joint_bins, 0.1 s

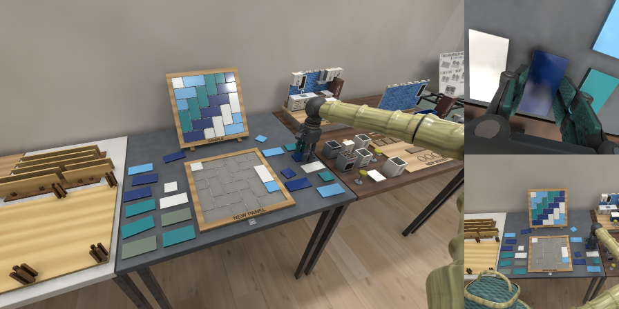R joints 98 61 72 86 -85 -79 -71, 799 -497 21, 0 0 -100, 100 10 0, 48. Torso joints 623. Base. Camera 134 -19 622, 76 -16 -63, -21 -98 0

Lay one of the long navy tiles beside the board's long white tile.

130 128 128 128 129 126 128 86 128 128 128 128
